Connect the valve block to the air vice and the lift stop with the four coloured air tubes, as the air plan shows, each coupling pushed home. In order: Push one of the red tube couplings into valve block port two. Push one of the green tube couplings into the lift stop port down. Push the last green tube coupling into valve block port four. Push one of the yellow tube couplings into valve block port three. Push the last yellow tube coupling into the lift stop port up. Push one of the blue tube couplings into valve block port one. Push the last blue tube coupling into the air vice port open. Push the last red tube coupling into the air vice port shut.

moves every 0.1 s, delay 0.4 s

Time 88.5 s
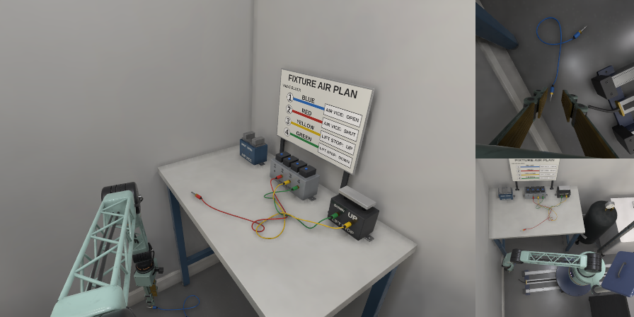C529 R383846484501600498496498400040e397654444

R500515500
R500509500
R500504501
R500502500
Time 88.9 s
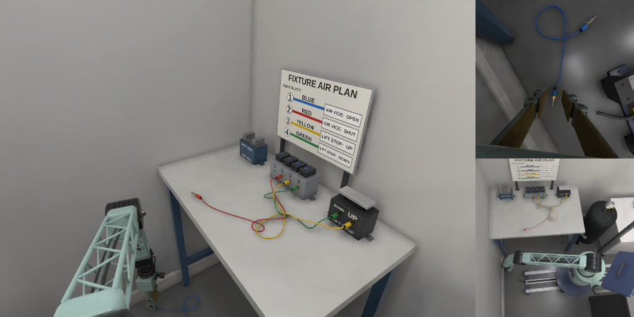C529 R383857485501600498496498400040e398667440

R500500500
hold
R500500500
R500502500
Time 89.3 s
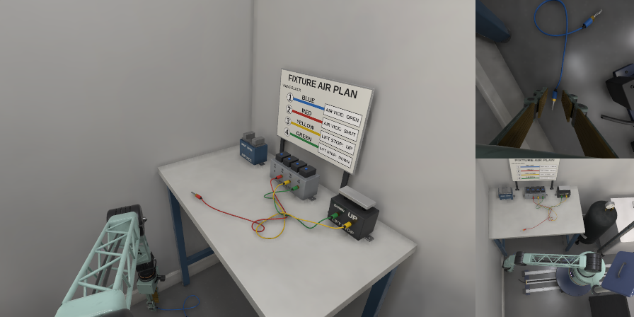C529 R382861486500600499496499400040e398669439

R500505500501500500500
R500506500
R500506500
R500505501
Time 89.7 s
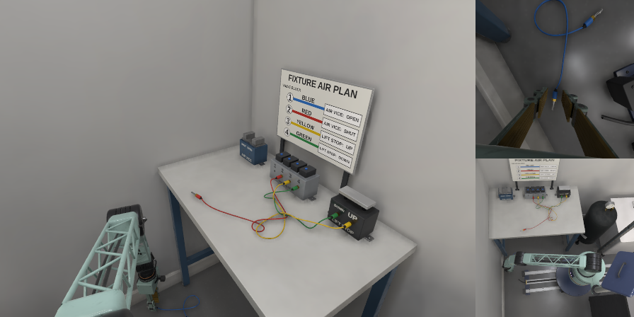C529 R382861486500600500496500400040e398669439

R500506500
R500506500
R500506500
R500506500
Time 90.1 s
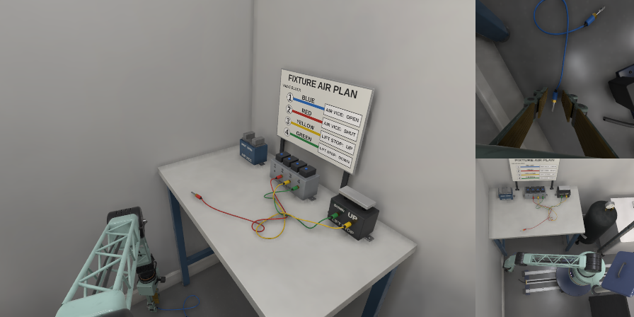C529 R382863486500600500496500400040e398672438

R500506500
R500500500
hold
hold
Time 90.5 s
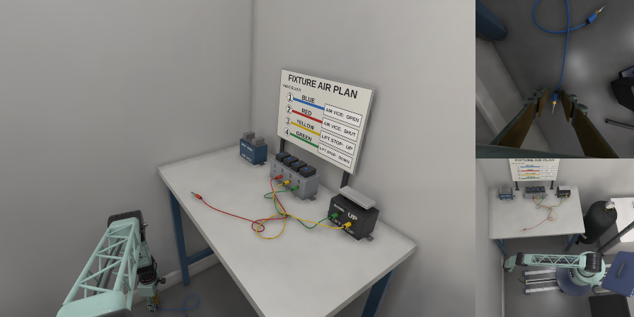C529 R382865486500600500496500400040e399675436

hold
hold
hold
R500499500
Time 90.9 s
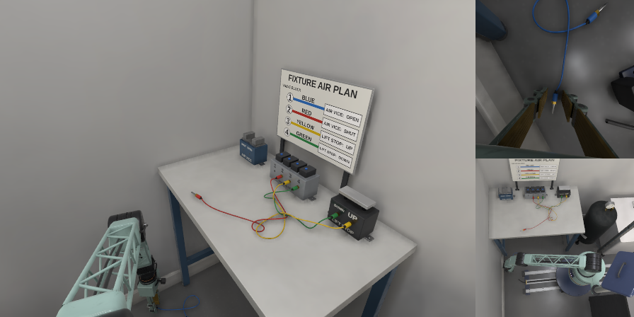C529 R382865486500600500496500400040e399674437

R500498500
hold
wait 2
R500500500499501500467
hold
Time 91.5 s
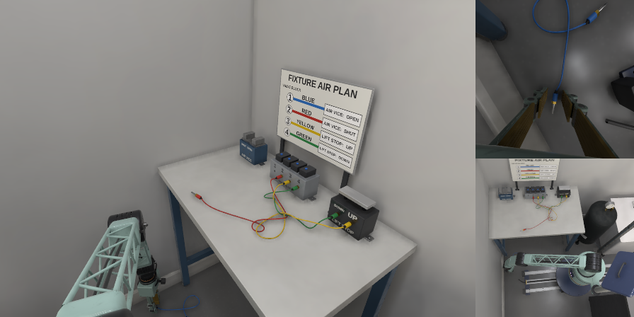C529 R382865486500600501496501400040e399674437

hold
hold
hold
hold
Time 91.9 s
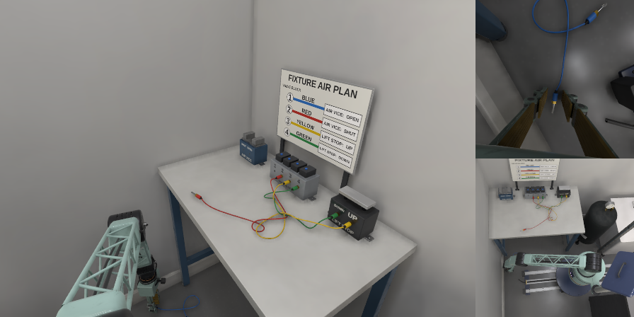C529 R382865486500600500495500400036e399674437

hold
hold
hold
R500496500
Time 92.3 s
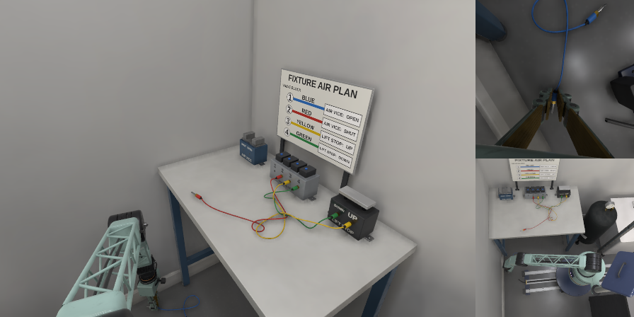C529 R382865486500600500495500400013e399674437

R501492499
R501485499
R501479498
R501470498499500500500
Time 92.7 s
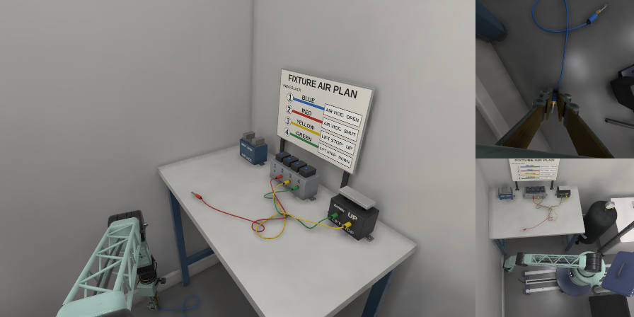C529 R382864486500600500495500400013e399673437

R501466496
R501461494
R500457492
R499452490
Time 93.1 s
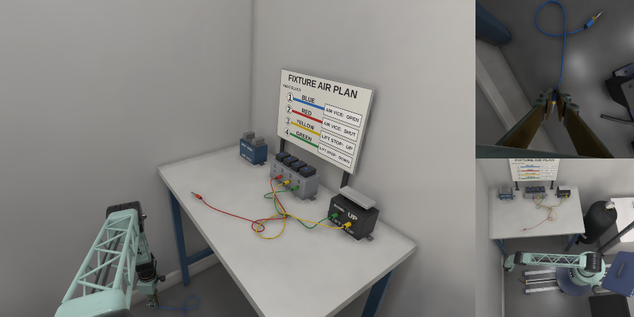C529 R383856485499600502495502400013e398662441

R498449489
R497448489
R497448489
R498448489
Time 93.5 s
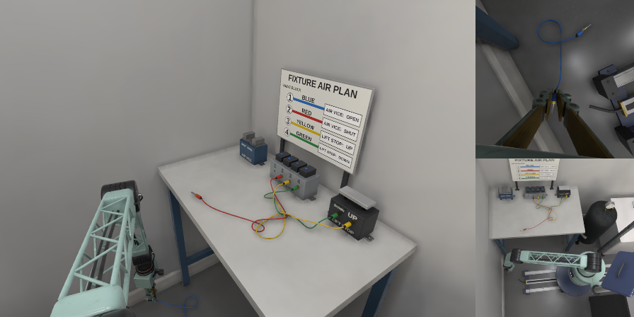C529 R383838482499600503495502400013e395640447

R498448488
R497449488
R497448489
R498448491
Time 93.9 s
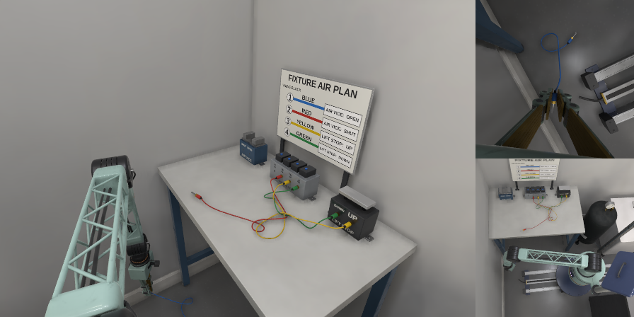C529 R382815477499600502495502400013e392616448

R499448492
R499448494497501499500
R498447495498502499500
R498447497498502500500
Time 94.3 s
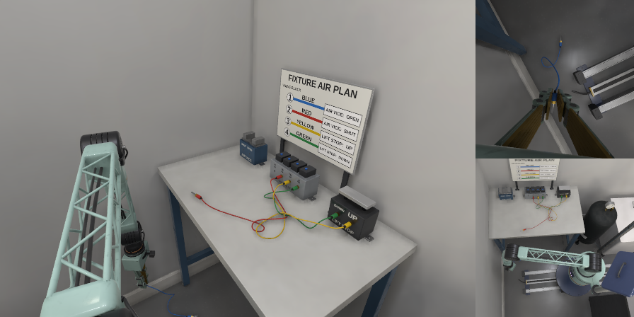C529 R381793472499600502495502400013e390593447

R499447497498502500500
R500447498498502499500
R499446497498502499500
R499447498498502499500
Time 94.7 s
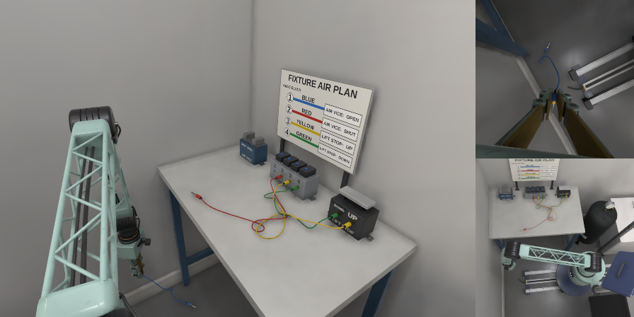C529 R380771470499600502493502400013e391571443

R499447498498502499500
R499447498498503499500
R499446498498503500500
R499447498498505500500
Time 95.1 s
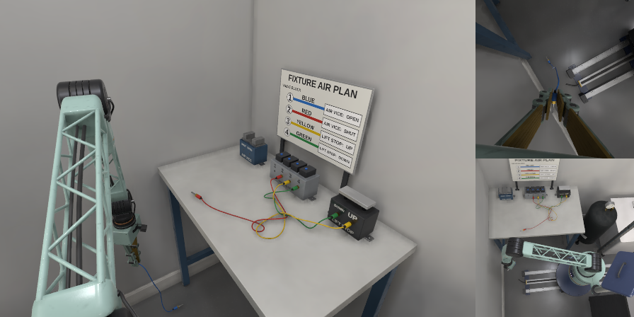C529 R380748469499600502490502401013e393550437

R500447498498508500500
R502447497498512499500
R503447497499515499500
R503447498499517499500
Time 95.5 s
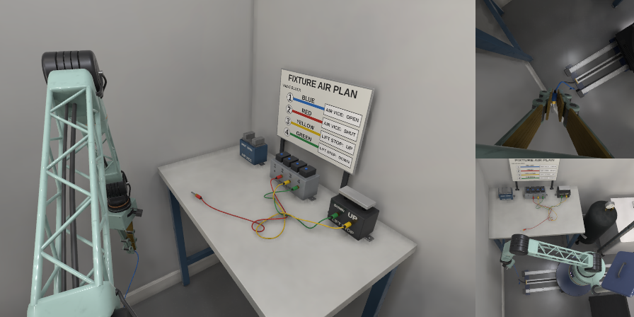C529 R380725468499600501484501401013e396530428

R503447497498519500500
R503447497498519500500
R503447497498519500500
R504447498498519499500
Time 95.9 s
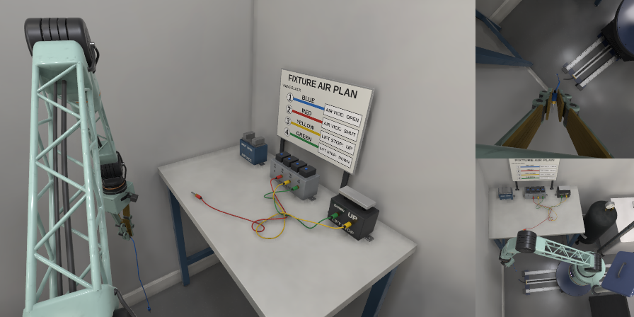C529 R381703466499600502464501407013e400512417

R504447498498519499500
R504447498499519499500
R504447498499519499500
R504447497499520500500
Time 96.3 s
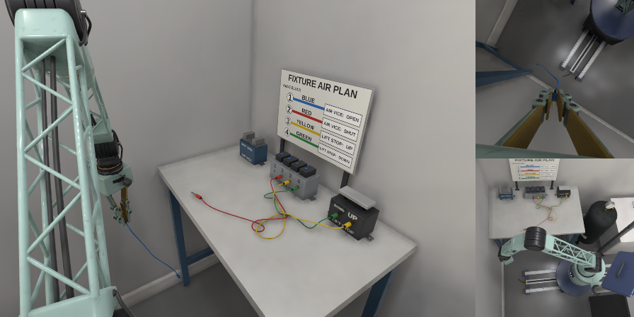C529 R383680465499600501439500420013e406496404

R504447498499520500500
R503447498498519500500
R503447498498519499500
R504448497498519499500
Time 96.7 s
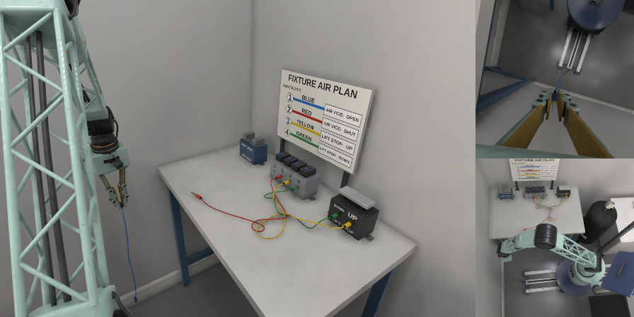C529 R385658463499600502419500441013e411483391

R504447497499519499500
R504447498499519500500
R503450498499518500500
R502468499499512500500
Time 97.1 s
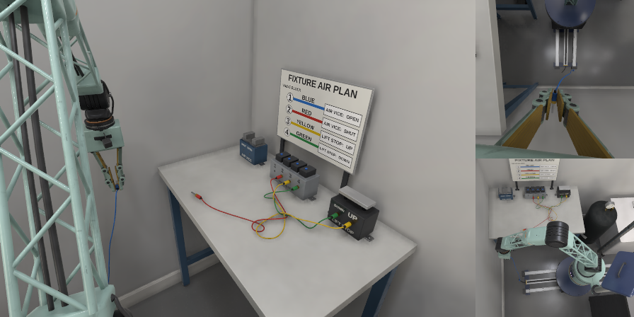C529 R386636462500600501406500466013e417473378

hold
hold
R499500501
hold
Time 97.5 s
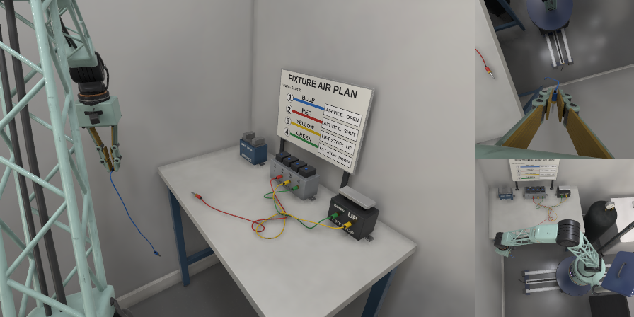C529 R388616460499600501401499489013e421466367

hold
R502478499500508500500
R503457497500516500500
R505444496500519500500
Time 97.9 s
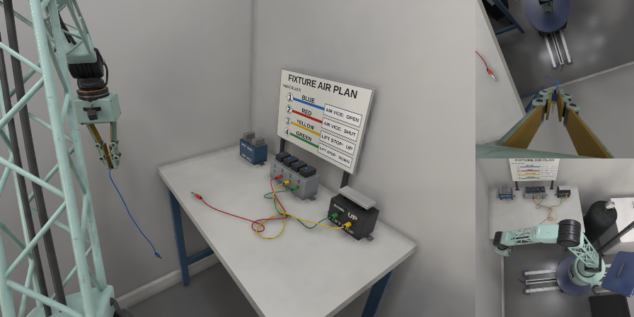C529 R388616461500600501401500490013e421466368

R504448497499519500500
R504448497498519499500
R504447497498519499500
R504447497499519500500
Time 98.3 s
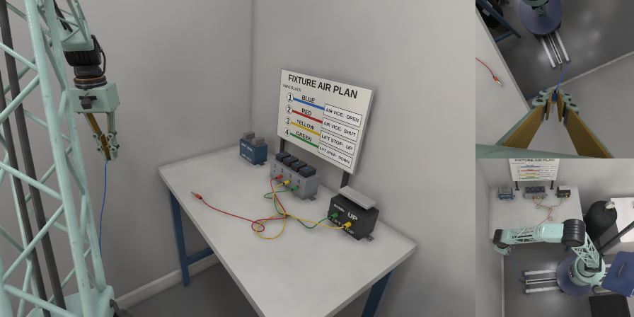C529 R389602460499600502400499508013e424462359

R504448497499519500500
R503448497499519500500
R503449498499519499500
R504453497499517499500
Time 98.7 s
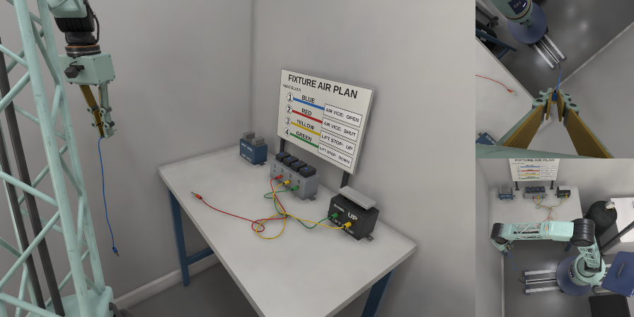C529 R391579458500600501407499536013e427458351

R503461498499514500500
R502473499499510500500
R502483499499506500500
R501492500499503499500
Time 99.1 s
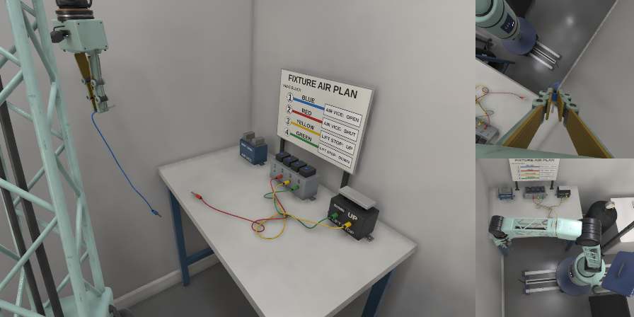C529 R392558457500600502420499560013e430456345

hold
hold
hold
hold
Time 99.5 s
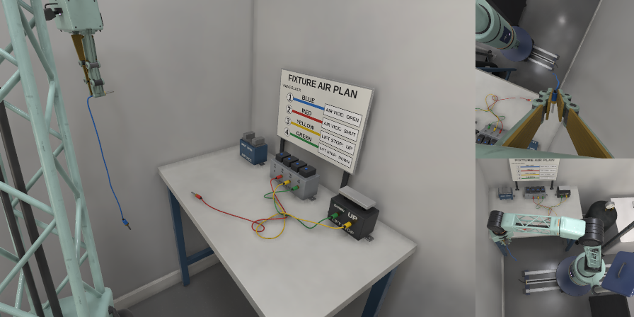C529 R393549456500600501426500568013e430455344

R500499500
R500494500e501494499
R500487500e501487500
R500480500e501481500
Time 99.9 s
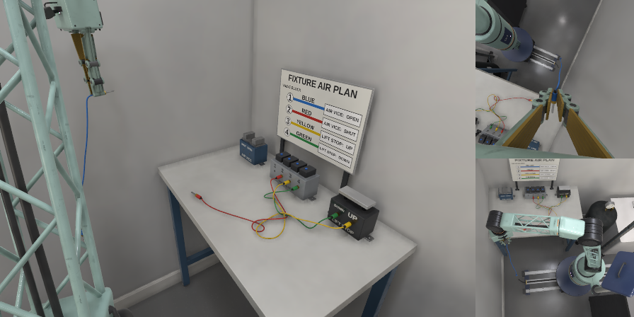C529 R393549456501600500427500568013e430455344

R500476500e501479500
R500474500e501478500
R500475500e501478500
R500478500e500478500
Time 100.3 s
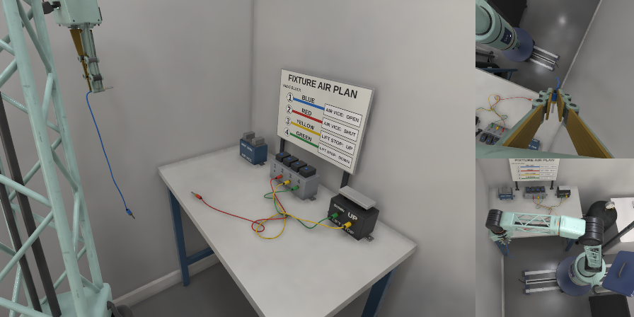C529 R393544456501600500426500568013e430451344

R500480500e500478500
R500479500e500478500
R500479500e501478500
R500477499e501478499
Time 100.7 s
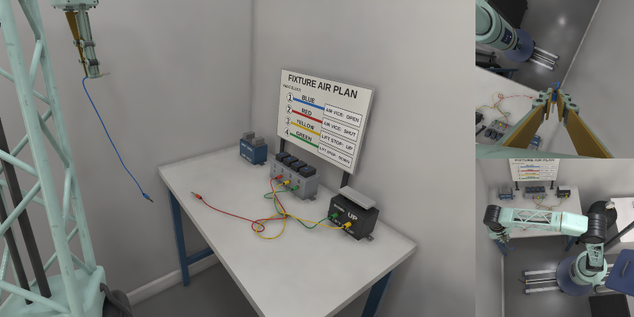C529 R393533456501600500426500568013e430441344

R500478500e501478499
R500479500e500478500
R500481500e500478500
R500485500e500479500
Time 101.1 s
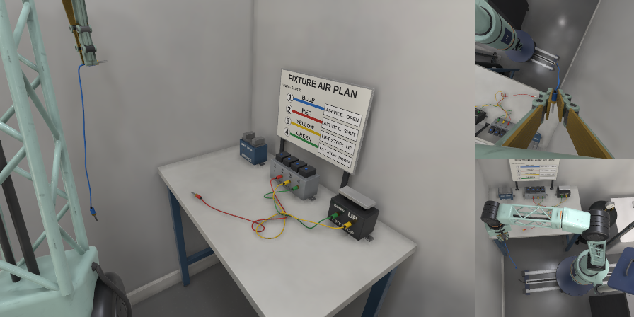C529 R393524456501600500426500568013e430432344

R500491500e500486500
hold
hold
hold
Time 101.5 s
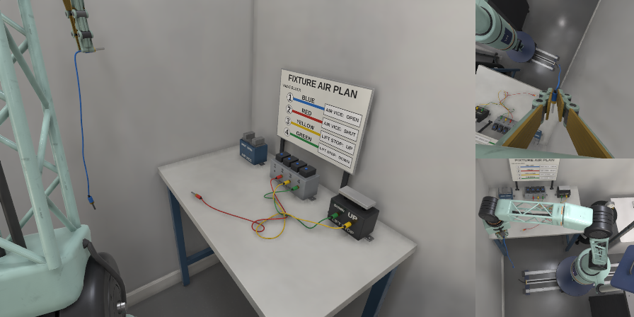C529 R393516456501600500426500568013e430423344

hold
hold
hold
hold
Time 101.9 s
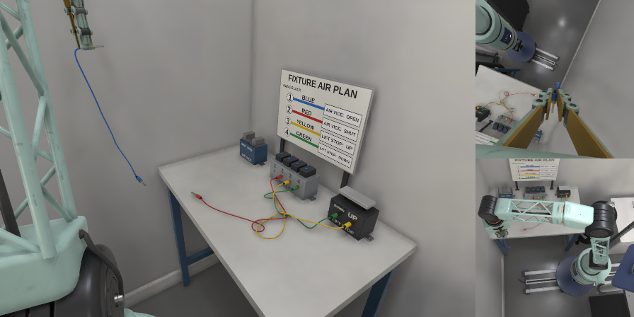C529 R393516456501600500426500568013e430422344

hold
hold
hold
hold
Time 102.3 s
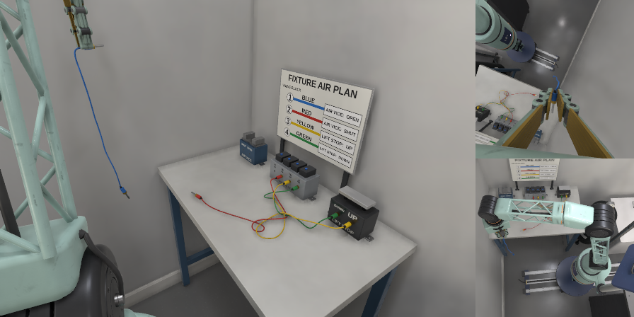C529 R393516456501600500426500568013e430422344

hold
hold
hold
hold
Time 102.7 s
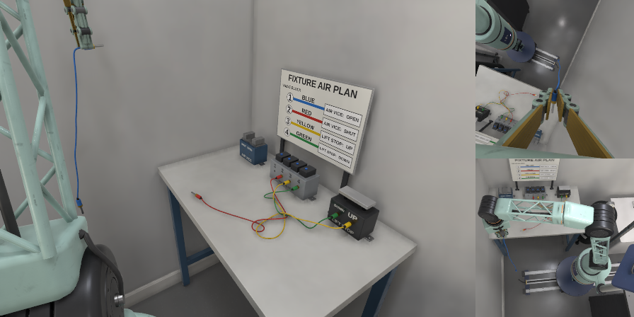C529 R393516456501600500426500568013e430422344

hold
hold
hold
hold
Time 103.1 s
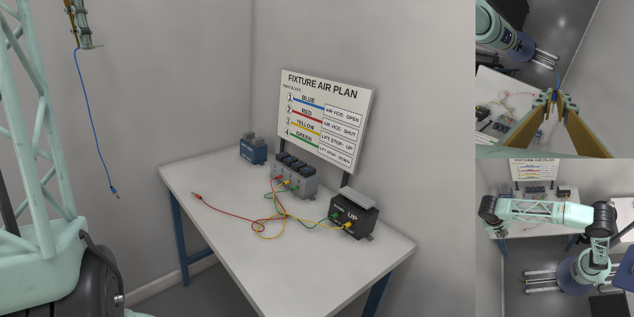C529 R393516456501600500426500568013e430422344

hold
hold
hold
hold
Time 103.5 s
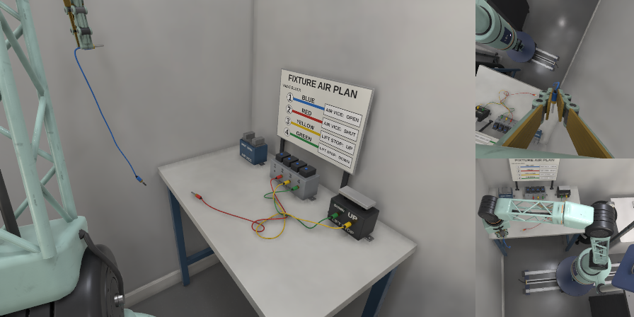C529 R393516456501600500426500568013e430422344

hold
hold
hold
hold
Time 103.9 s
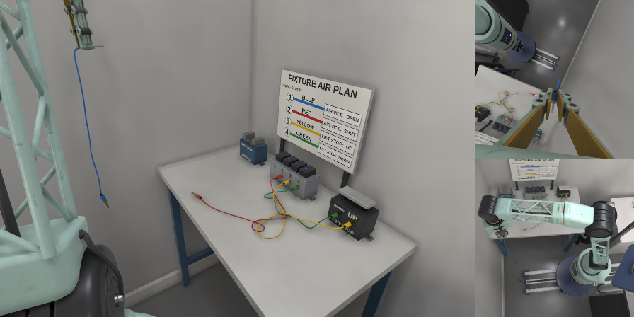C529 R393516456501600500426500568013e430422344

hold
hold
hold
hold
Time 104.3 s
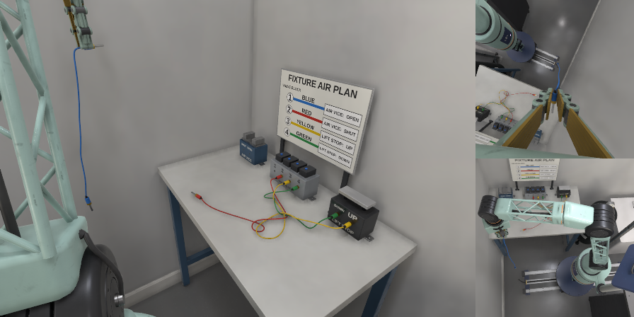C529 R393516456501600500426500568013e430422344

hold
hold
hold
hold
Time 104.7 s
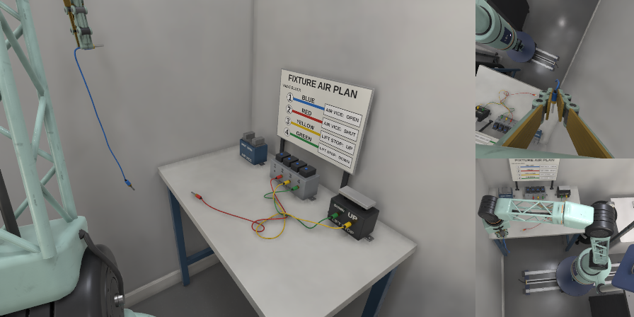C529 R393516456501600500426500568013e430422344

hold
hold
hold
hold
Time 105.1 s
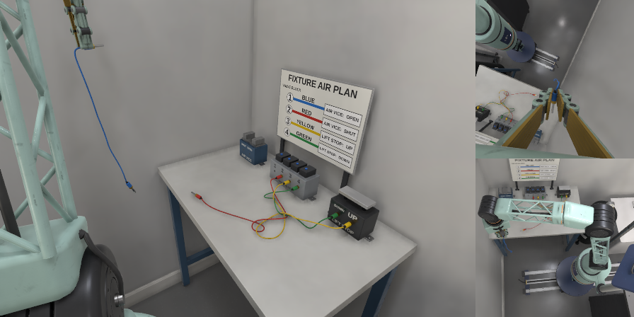C529 R393516456501600500426500568013e430422344

hold
hold
hold
hold
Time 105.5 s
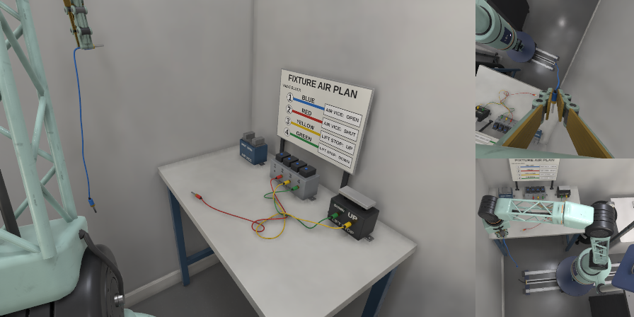C529 R393516456501600500426500568013e430422344

hold
hold
hold
hold
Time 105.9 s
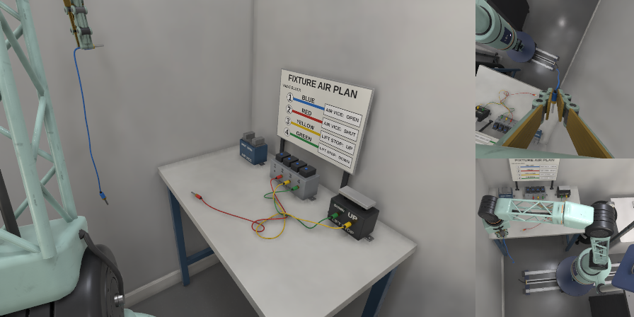C529 R393516456501600500426500568013e430422344

hold
hold
hold
hold
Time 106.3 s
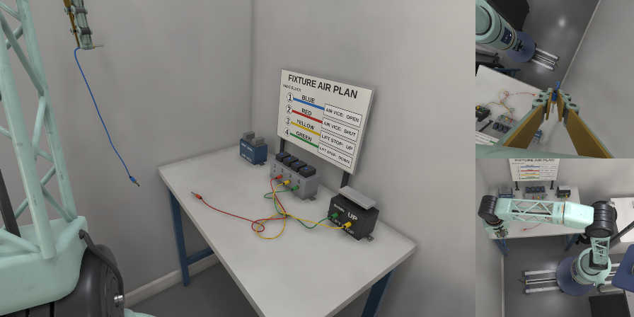C529 R393516456501600500426500568013e430422344

hold
hold
hold
hold
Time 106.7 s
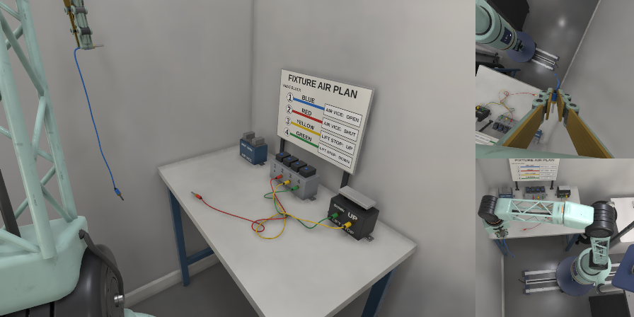C529 R393516456501600500426500568013e430422344

hold
hold
hold
hold
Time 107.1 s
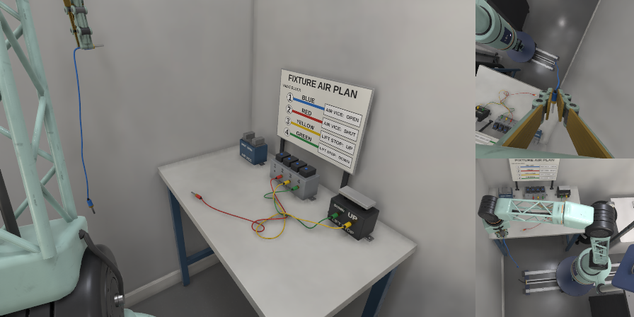C529 R393516456501600500426500568013e430422344

hold
hold
hold
hold
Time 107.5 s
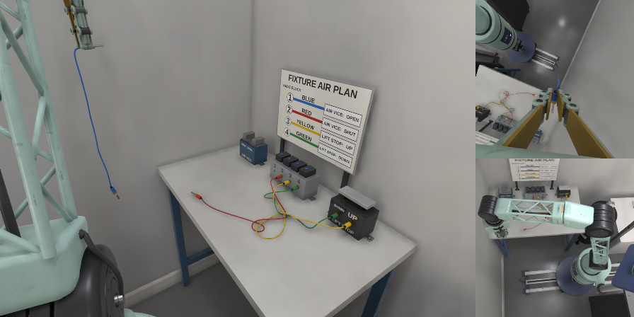C529 R393516456501600500426500568013e430422344

hold
hold
hold
hold
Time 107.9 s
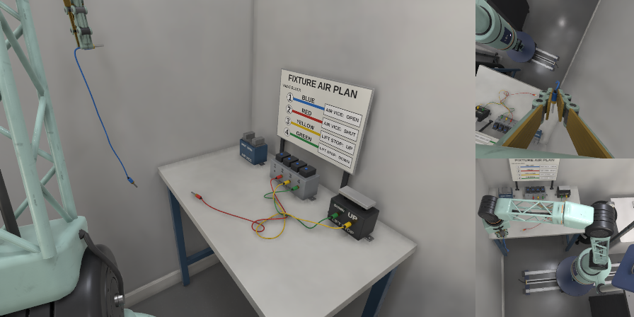C529 R393516456501600500426500568013e430422344

hold
hold
hold
hold
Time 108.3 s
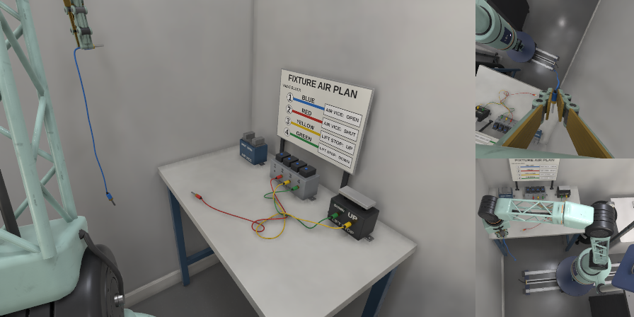C529 R393516456501600500426500568013e430422344

hold
hold
hold
hold
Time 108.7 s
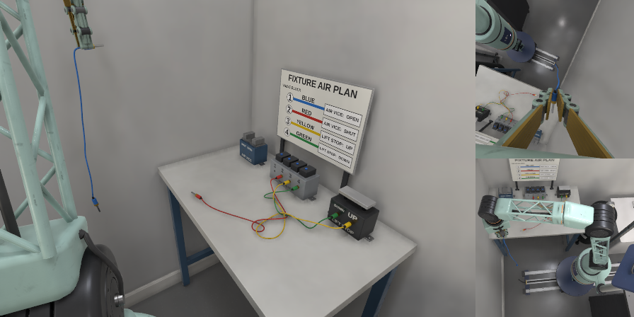C529 R393516456501600500426500568013e430422344

hold
hold
hold
hold
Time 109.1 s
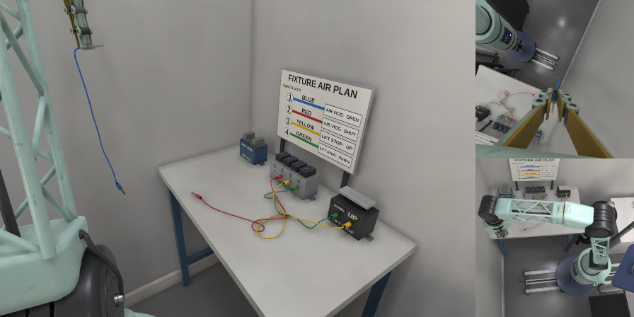C529 R393516456501600500426500568013e430422344

hold
hold
hold
hold
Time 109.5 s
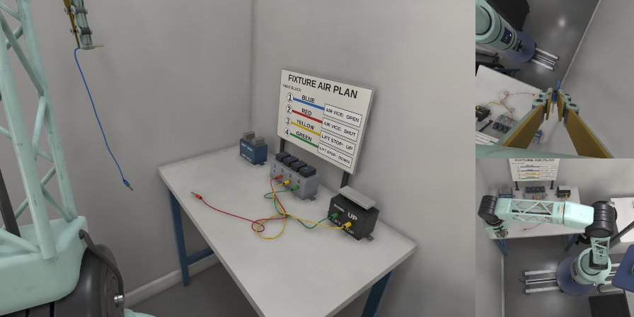C529 R393516456501600500426500568013e430422344

hold
hold
hold
hold
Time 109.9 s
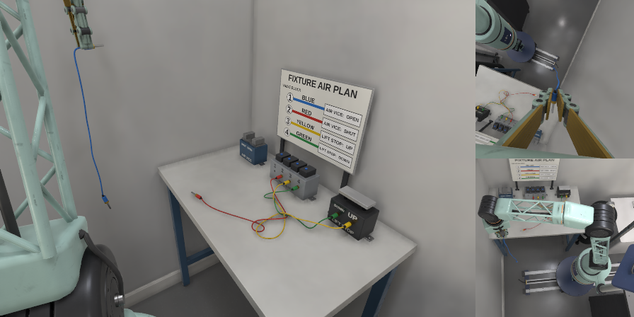C529 R393516456501600500426500568013e430422344

hold
hold
hold
hold
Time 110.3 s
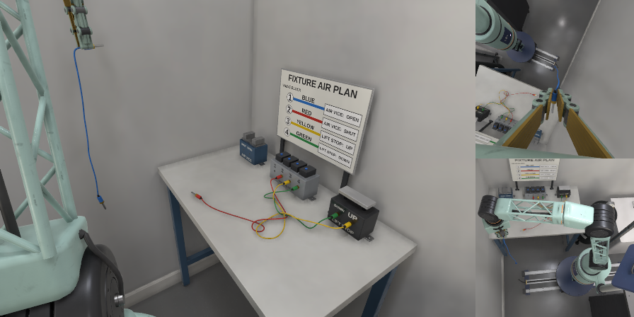C529 R393516456501600500426500568013e430422344

hold
hold
hold
hold
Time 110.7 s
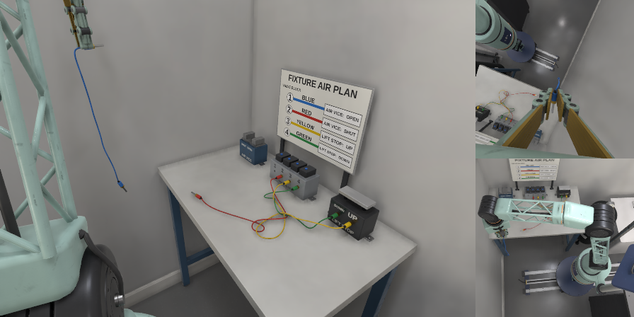C529 R393516456501600500426500568013e430422344

R502499501500501501500
R503498502500502501500
R505497504500503501500
R507496506500503500500
